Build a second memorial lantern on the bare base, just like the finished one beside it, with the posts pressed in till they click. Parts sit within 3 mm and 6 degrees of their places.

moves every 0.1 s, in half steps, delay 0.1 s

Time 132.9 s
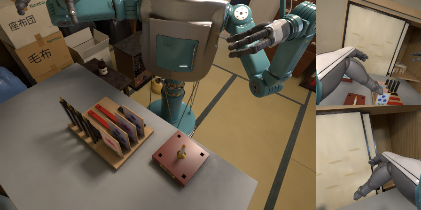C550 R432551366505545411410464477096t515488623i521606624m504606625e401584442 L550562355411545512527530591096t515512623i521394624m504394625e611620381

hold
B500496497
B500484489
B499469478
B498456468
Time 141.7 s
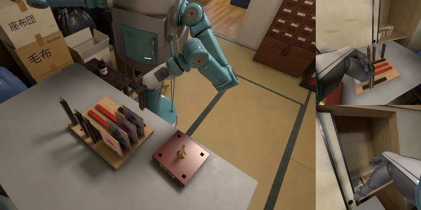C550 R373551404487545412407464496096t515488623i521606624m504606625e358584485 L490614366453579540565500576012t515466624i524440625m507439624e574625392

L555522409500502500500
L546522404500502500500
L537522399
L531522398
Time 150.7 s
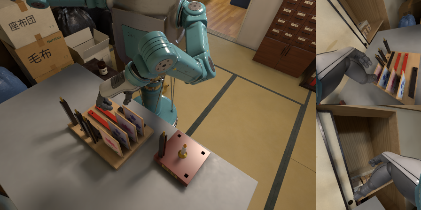C550 R373551404487545412407464496096t515488623i521606624m504606625e358584484 L471603337496599513597501525032t515477624i523430625m507430625e538598373

L441510526477528496500
L441510526476528498500
L442512529475528499500
L443514527476526502500
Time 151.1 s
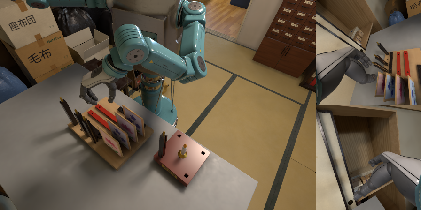C550 R373551404487545412407464496096t515488623i521606624m504606625e358584484 L458604342500600496600500504032t515477624i523430625m507430625e530598374

L443516527477526503500
L443516527477528503500
L443516527477528503500
L444518525476528505500
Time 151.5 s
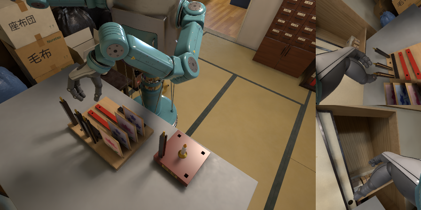C550 R373551404487545412407464496096t515488623i521606624m504606625e358584484 L446607347496598479599500484032t515477624i523430625m507430625e524600376

L444520525475528507500
L446522526477528508500
L446522526478528510500
L446522526480526511500
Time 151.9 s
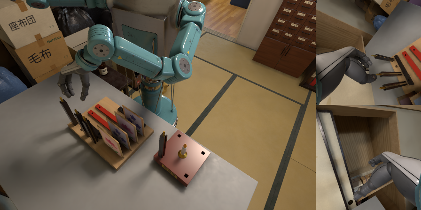C550 R373551404487545412407464496096t515488623i521606624m504606625e358584484 L433611352486592464593500464032t515477624i523430625m507430625e518603378

L446524526480526511500
L448524523480526511500
L454522520482524511500
L465518517488518509500
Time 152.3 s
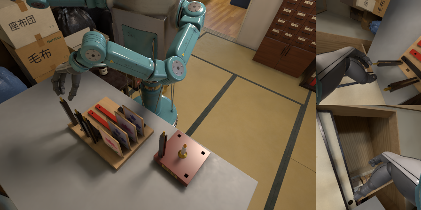C550 R373551404487545412407464496096t515488623i521606624m504606625e358584484 L421616357471584454584500446032t515477624i523430625m507430625e514607381

L475512511491514508500
L487506506
hold
hold
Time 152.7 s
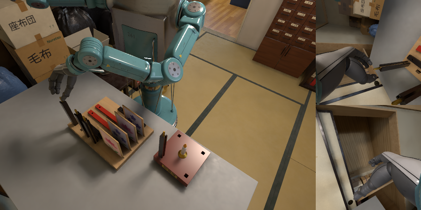C550 R373551404487545412407464496096t515488623i521606624m504606625e358584484 L415619359462579452578500437032t515477624i523430625m507430625e512610382

hold
L500520500
L500540500t500498500i501501500m500502500
L500550500t500497500m500501500
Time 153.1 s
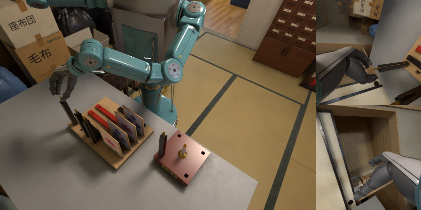C550 R373551404487545412407464496096t515488623i521606624m504606625e358584484 L415621359462579452578500438032t515477624i523430625m507430625e512611382

L500548500t500490498i500504499m499504499
L500542500t500497500i500503500m500504500
L500532500t500498501i500503501
L500518500t500500501i500502501m500503501
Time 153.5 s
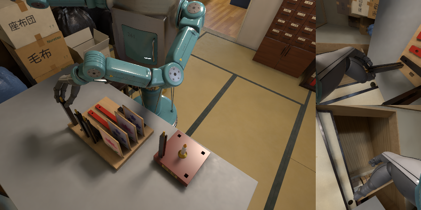C550 R373551404487545412407464496096t515488623i521606624m504606625e358584484 L415631359461579452578500438022t516471624i524434625m506434625e514616384

Lt500497500i500504500m500504500
Lt500496500i500506500m500504500
Lt500496500i500505500m500505500
Lt500501500i500505500m500502500
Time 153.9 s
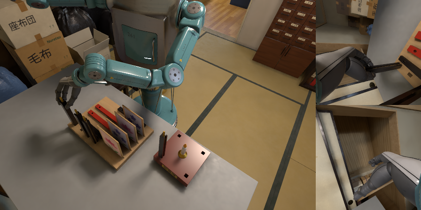C550 R373551404487545412407464496096t515488623i521606624m504606625e358584484 L415632360462579452578500438016t515469624i524438626m507438625e514617385

Lt500492497i499504498m500503498
Lt502481494i498507497m499507497
Lt503473490i498510496m499510495
L500498500t503475491i498511496
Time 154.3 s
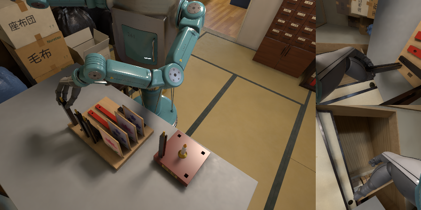C550 R373552404487545412407464496096t515488623i521606624m504606625e358584484 L415632359462579452578500438013t515468624i524440625m506440625e514617385

L500486500i498513496m499511495
L502468501
L503452502i498513495
L507438504500498500500
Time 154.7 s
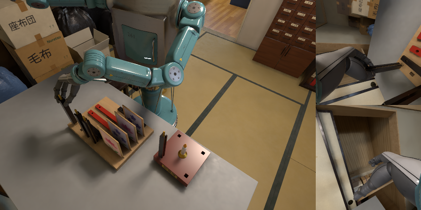C550 R373551404487545412407464496096t515488623i521606624m504606625e358584484 L415628360462579452578500438012t516467624i524440626m505440625e514616384

L519424507500494500500
L536414509500488500500
L555416513500484500500
L569422517500480500500e541470477
